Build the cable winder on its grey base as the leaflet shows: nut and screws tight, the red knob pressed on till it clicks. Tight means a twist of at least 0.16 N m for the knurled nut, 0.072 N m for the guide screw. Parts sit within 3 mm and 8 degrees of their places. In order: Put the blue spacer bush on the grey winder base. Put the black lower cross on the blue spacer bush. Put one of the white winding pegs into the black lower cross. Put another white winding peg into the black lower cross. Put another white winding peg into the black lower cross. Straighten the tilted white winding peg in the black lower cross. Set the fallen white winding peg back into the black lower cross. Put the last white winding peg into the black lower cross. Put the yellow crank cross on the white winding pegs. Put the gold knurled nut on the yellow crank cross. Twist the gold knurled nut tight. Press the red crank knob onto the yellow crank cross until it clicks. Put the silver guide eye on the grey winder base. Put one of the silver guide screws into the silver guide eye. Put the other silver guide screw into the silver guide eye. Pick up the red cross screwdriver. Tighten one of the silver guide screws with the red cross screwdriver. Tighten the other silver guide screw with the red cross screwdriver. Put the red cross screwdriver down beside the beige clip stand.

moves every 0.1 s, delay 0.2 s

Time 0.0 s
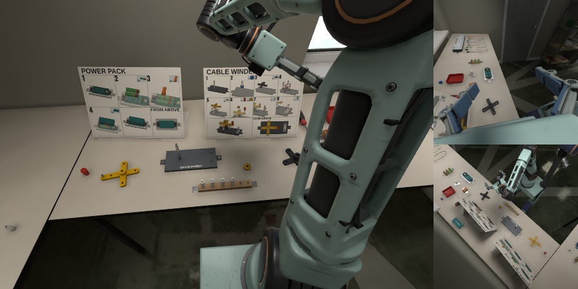C549 R560564350588543477492466406138e533506290

hold
B500498501
B500494503
B501489505
B501483507
B501478509
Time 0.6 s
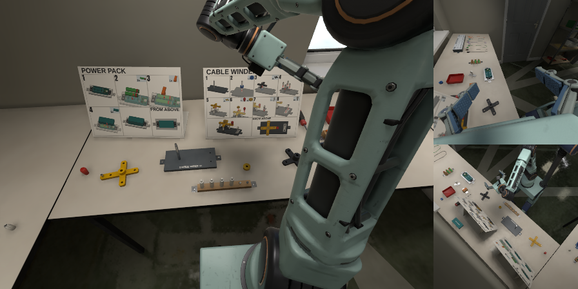C549 R560564350588543477492467406138e533506290

B501474512
B502470514
B502468515
B502466515
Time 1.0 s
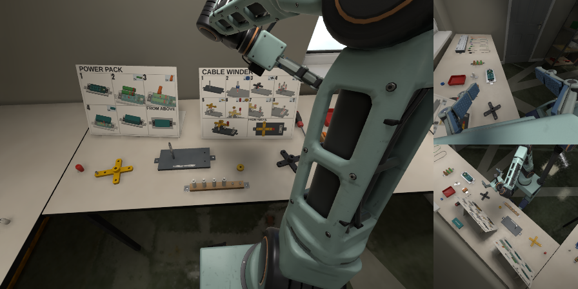C549 R560564350588543477492467406138e532506290

B502465515
B502464516
B502465516
B502467515
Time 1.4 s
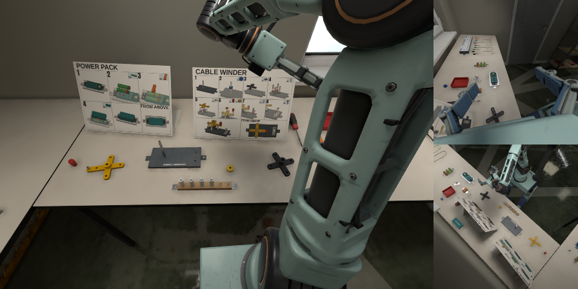C549 R560564350588543477492467406138e531506290

B502470514
B502473512
B501477510
B501481508
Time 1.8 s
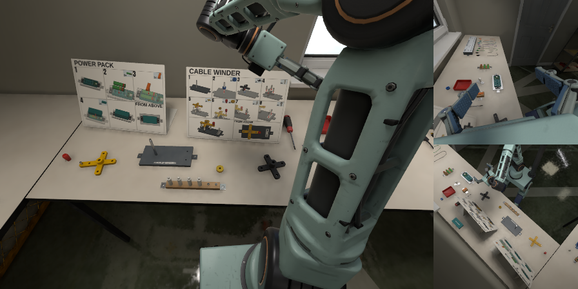C549 R560564350588543477492466406138e532506290

B501487506
B500493504
hold
hold
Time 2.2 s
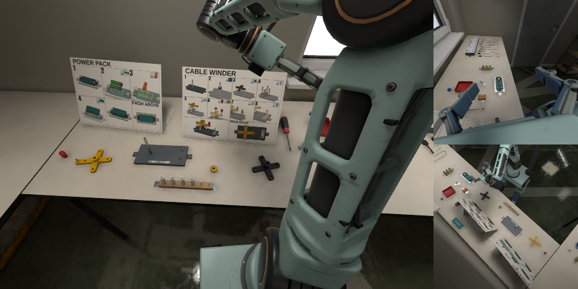C549 R560564350587543477492466406138e533506290

hold
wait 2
R500501501
R504507505499500504500
R511519513497499512500
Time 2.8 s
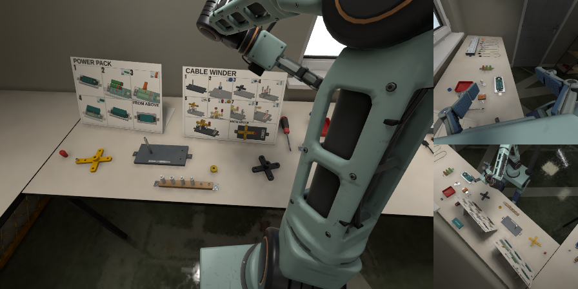C549 R560564350588543477492467406138e533506290

R520533524496498521500
R527543535497496527500
R532545544501494531500e521507512
R536540548506492530500e522507509
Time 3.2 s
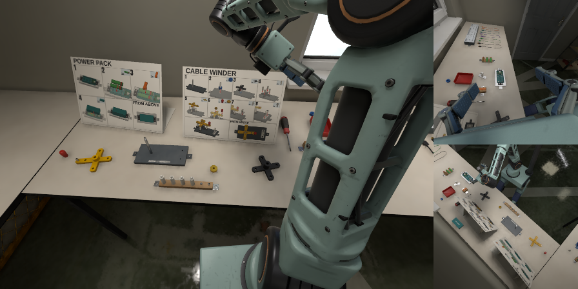C549 R565572356579556476499462407138e537508293

R539530549511492525500e524507507
R538519544513492518500e522506504
R530510533511494512500e516504500
R517504518507496506500e508502498
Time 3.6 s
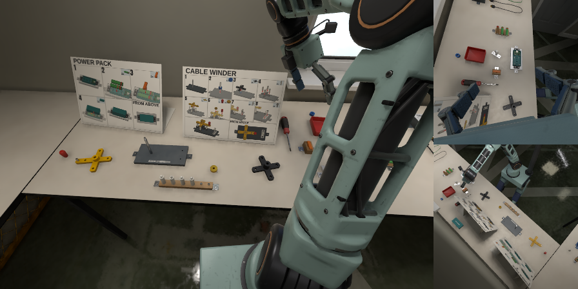C549 R580589375551585487522472407138e547512299

R507501507
R501499501502499500500
R500499500
hold
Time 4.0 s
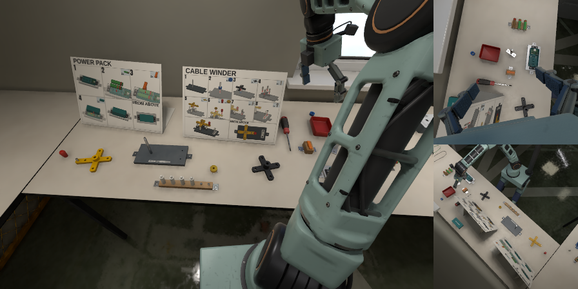C549 R589592385541591498530485406138e552513300

R500501501
R503506507501499502500
R509517520504497507500e509508511
R518529536508495511500e516515518
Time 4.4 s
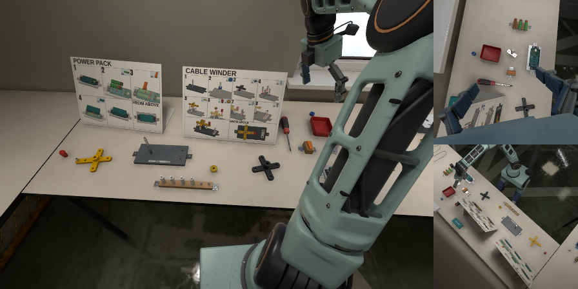C549 R589592385541591499530486406138e552513299

R527536547512494512500e523522523
R537538553515494511500e527527524
R543534551516495508500e526528522
R544528544516496505500e523526517
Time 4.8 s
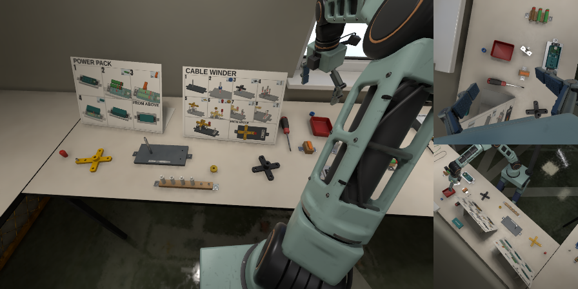C549 R596603399528595511537500407138e559520306

R537519532514498502500e517520511
R524510517509499500500e510510504
R509503506
hold
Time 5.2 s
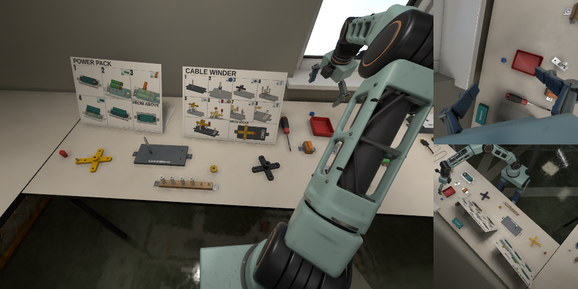C549 R614615417518593532541522412138e568532315

R500500501
hold
R500502501500498499500
R501507502498491496500
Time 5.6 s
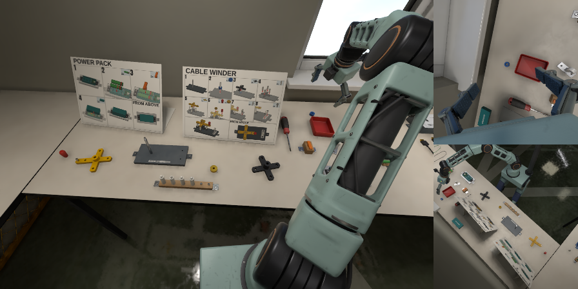C549 R616616419518592535542525413138e570532315

R503516505496483494460
R506528511495476491460
R508537515495472489460
R508539515495474489460
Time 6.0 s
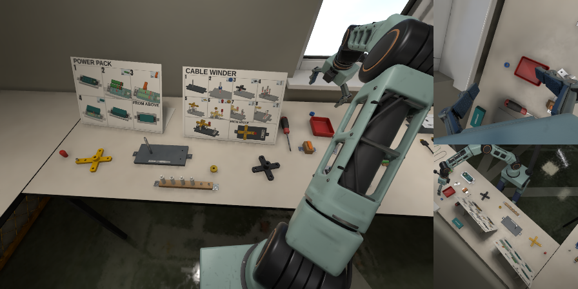C549 R617620420518592535555520419135e571535317

R507535514496478491460
R506529512498485494460
R505523509499491496460
R503515506500495498471
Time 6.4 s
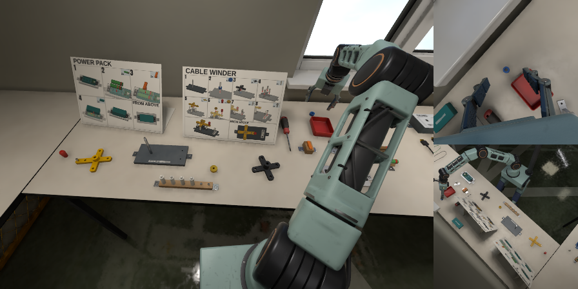C549 R620636426519592535584504445083e576547323

R502510504
hold
R501501500
hold
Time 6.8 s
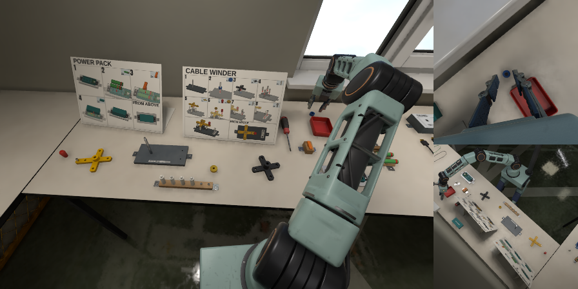C549 R621643429518592535588500453039e578554326

hold
R500500500
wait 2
R500507501
R501514503
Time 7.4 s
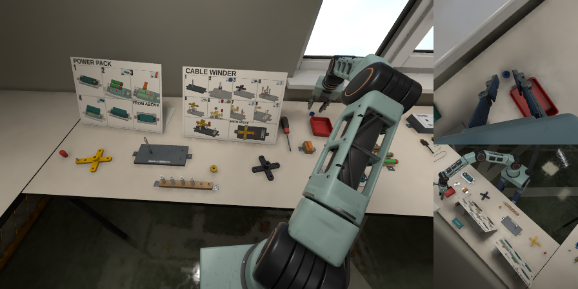C549 R622644429519592536588500453040e578554326

R501517504
R502515505
R502512505
R501509503
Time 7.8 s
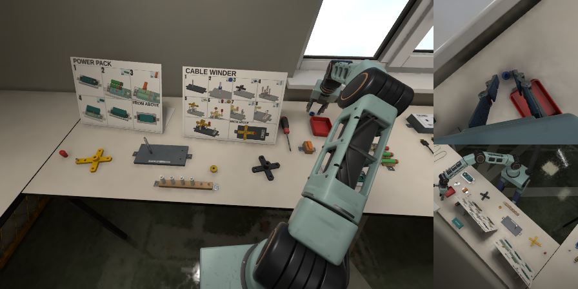C549 R622649430519592535588500453040e578558327

R500504502
hold
R500500500
R500500499500500500460
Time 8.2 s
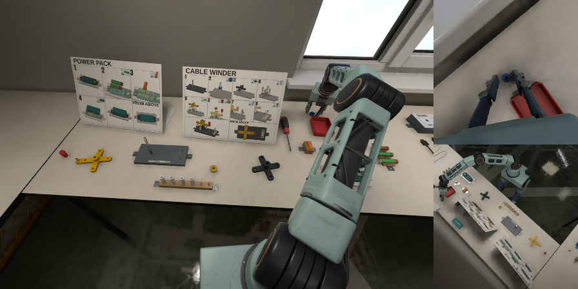C549 R623652432519592535588500453040e579561329

R500500500
hold
hold
hold
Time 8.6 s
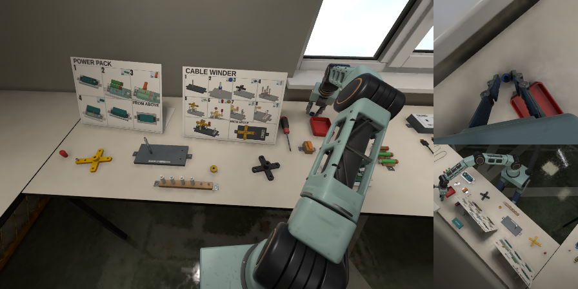C549 R623652432519592535588500453027e579561329

hold
hold
hold
R499488499500499500500
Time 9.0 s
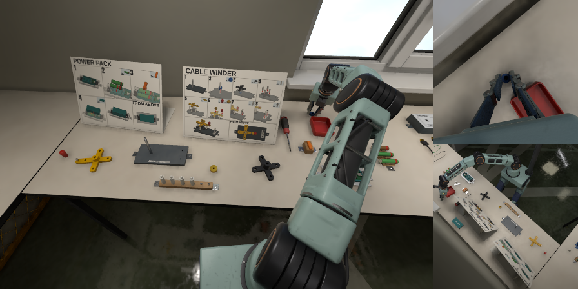C549 R623652432519592535588500453022e579561329

R496475496500498500500
R489463490499496500500
R481460483498495501500
R475459478498494502500e501461473
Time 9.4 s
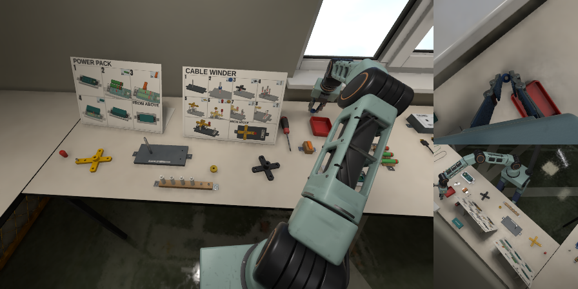C549 R621645431518592536589500455022e578557327

R471463476498494502500e505465469
R468467475499494502500e500465469
R464469474499494502500e497467470
R462472474498493502500e496471470
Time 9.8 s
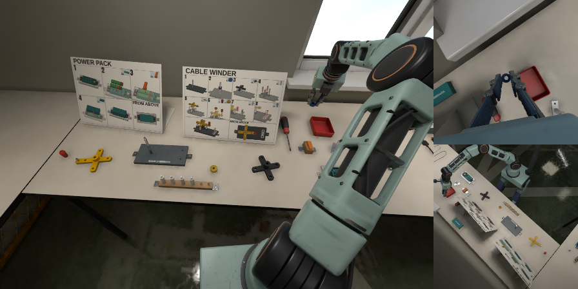C549 R610628421514592536593501463022e578541316

R462475474498493502500e493474472
R459477474499493502500e494476471
R458478474499494501500e492478472
R457481475499493501500e491480474
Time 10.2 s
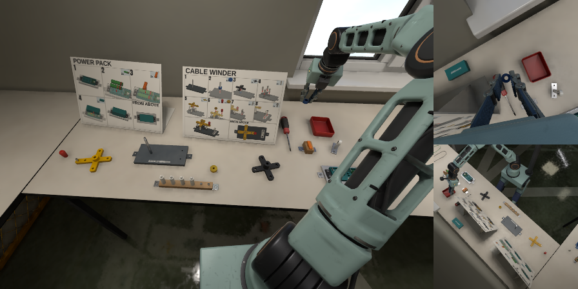C549 R593616410509593537596502472022e575526303

R455484476499493501500e491483475
R455487476499493501500e489484477
R453488477500493501500e490486478
R451490479500493501500e490488480
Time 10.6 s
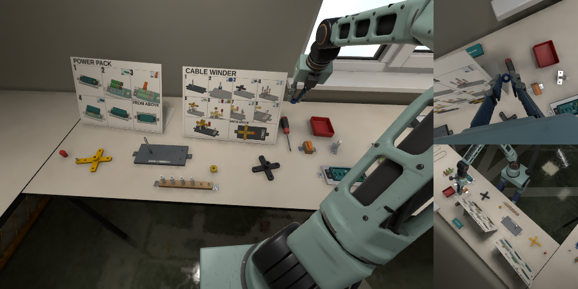C549 R574608399505593537598502482022e571517291

R452493480500493501500e492492484
R450495481500493501500e490492486
R450496481500492501500
R448498483500492501500
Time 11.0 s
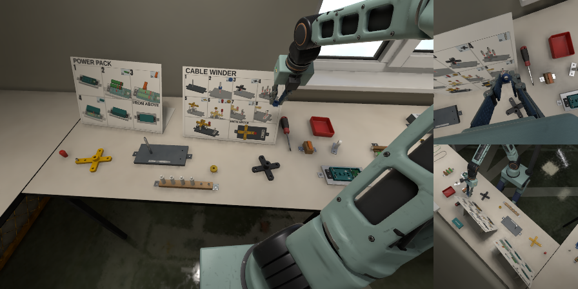C549 R553604390501592538600503492022e565511282

R448500484500493500500
R448502486500493500500
R448503487501493500500
R449504488501493500500
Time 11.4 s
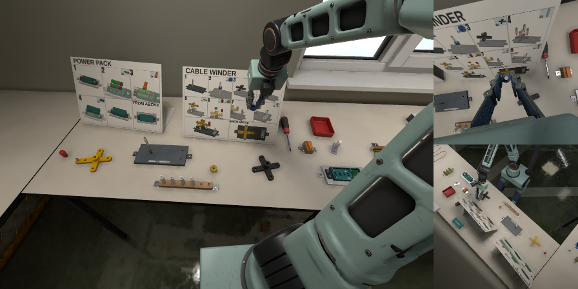C549 R530603382497592539600502503022e557507277

R448505488501494500500
R448507489500494500500
R448508491500494500500
R448508492501494500500
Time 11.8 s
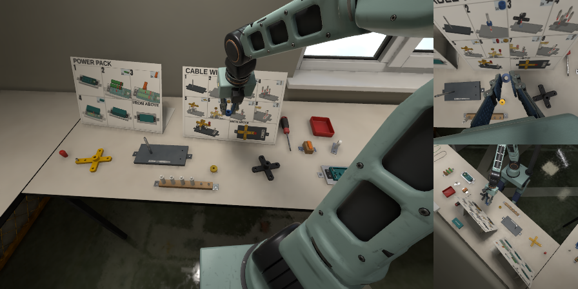C549 R507605377494592540599501513022e548504277

R448508492501494500500
R448509492501494500500
R448510494500494500500e483506523
R448510494500494500500e481508525
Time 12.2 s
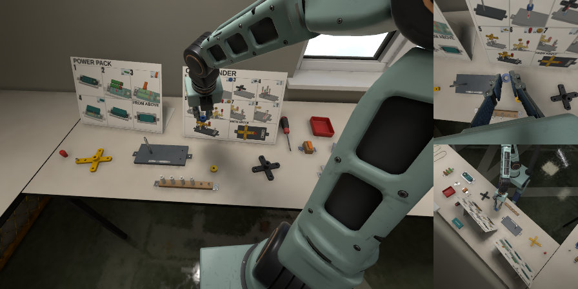C549 R484609373491591539598500522022e542505285

R448510494501495500500e482510527
R449510494501495501500e480512528
R448511494500495501500
R449511495500495500500
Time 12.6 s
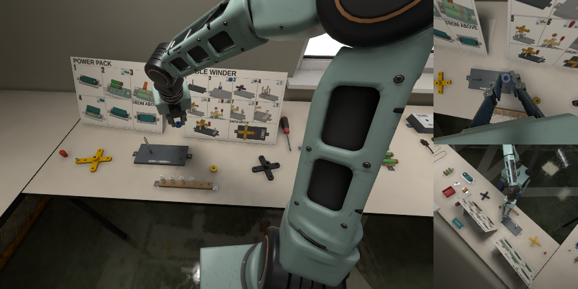C549 R461614371489591539596500529022e534509296

R452511496500496500500
R460510496500497501500
R468509497500497501500
R479508498
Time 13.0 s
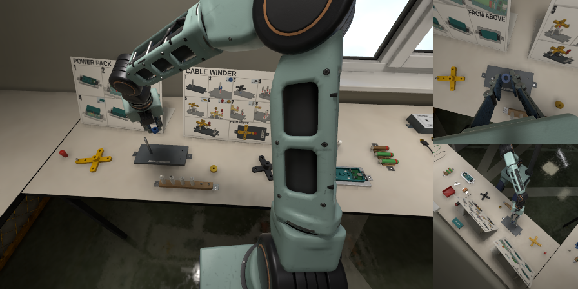C549 R440619369486592537594499535022e523516308

R487507499
R494503499
R498501500
hold
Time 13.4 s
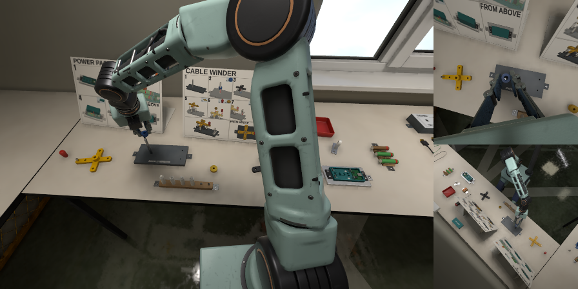C549 R431622368485592537593500537022e516521313

R500500500
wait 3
R499503498
R498506496
R498506496
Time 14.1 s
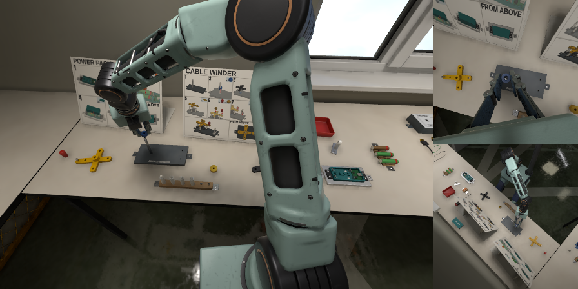C549 R431622368485592537593500537022e516521313

hold
hold
R501500500
hold
hold
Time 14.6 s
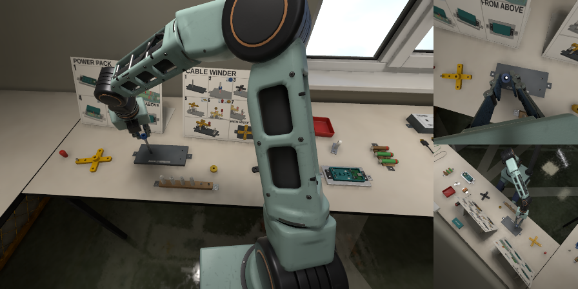C549 R431624367485592537593500537022e515521313

R500501500500500501500
R500503500
R500505501
R500507500
R500513500
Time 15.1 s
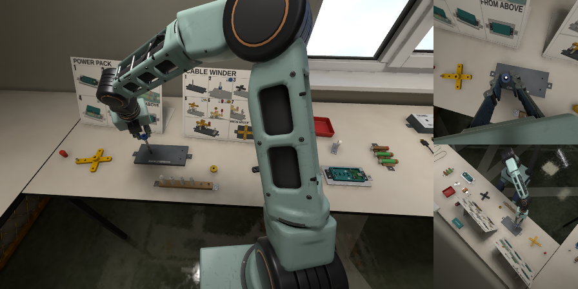C549 R431625367484592537593501537022e515521313

R500520500
R500529500
R500535500
R500535500
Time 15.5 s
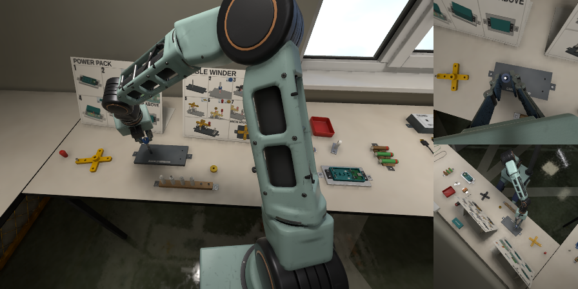C549 R431632367484591537593501537022e514523315

R500532500
R500525500
R500517500
R501508500
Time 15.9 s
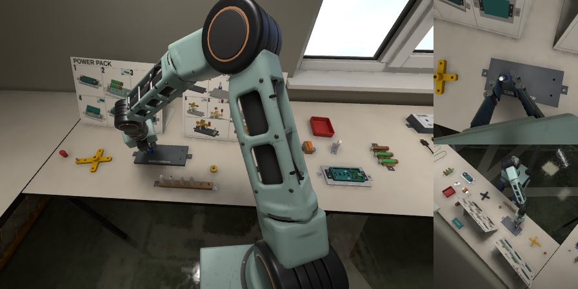C549 R431647367484592537593501537021e508528319

hold
hold
R501493500
R501482500e509495498
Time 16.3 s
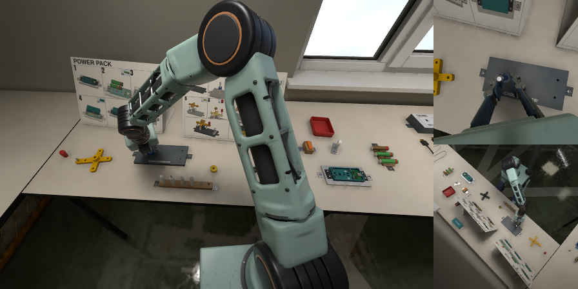C549 R431649367484591537593501538021e507530320

R500474500
R500473500
R500473500
R500472500
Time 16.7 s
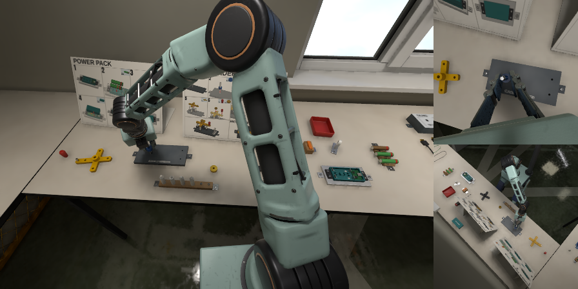C549 R431642367484592537593501537021e510527319

R500473499
R501474499
R501480500
R500486500
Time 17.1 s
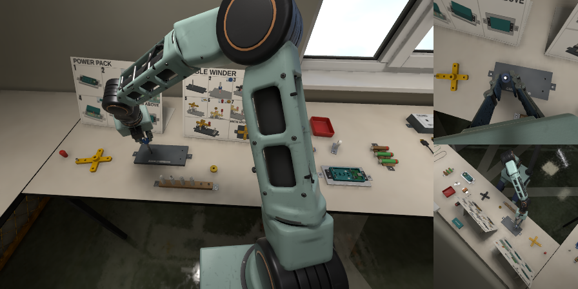C549 R431630367484591537593501537021e513523315

R499492500
hold
hold
hold
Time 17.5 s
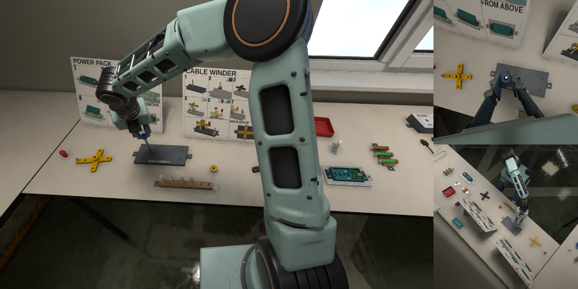C549 R431624367484592537593501537021e515521313

hold
R500502501
R500503501
R500505500499500500500
R500507500
R500513500
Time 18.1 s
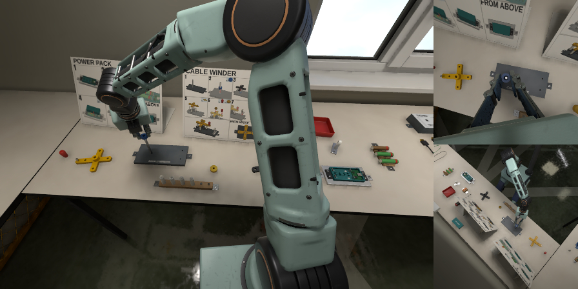C549 R431625367484592537593501537021e515521313

R500521500
R500529500
R500534500
R500534500
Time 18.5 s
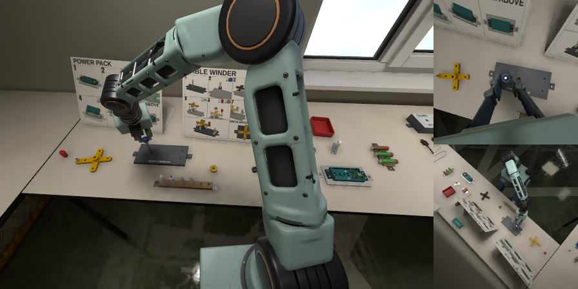C549 R431631367484592536593501537021e513523315

R500532500
R501525500
R500516500
R500508500
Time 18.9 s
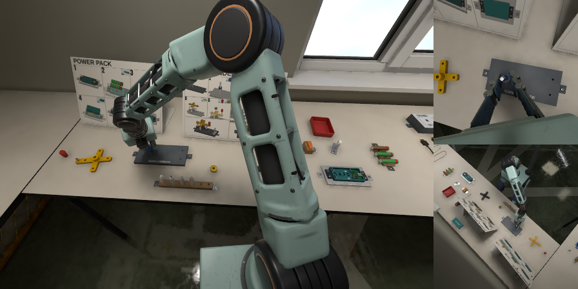C549 R431646367485592536593501537021e508528320

hold
R500503500500500500500
hold
hold
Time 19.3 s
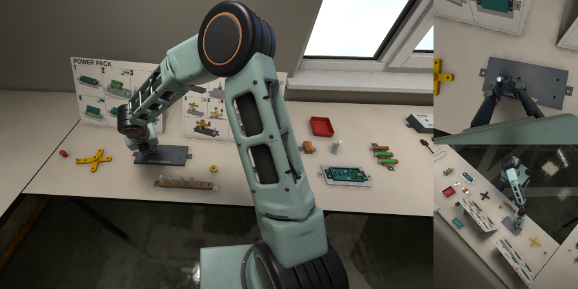C549 R431649367484592536593501537021e507530321

R500493500
R500482500e510494497
R501474500
R501473500
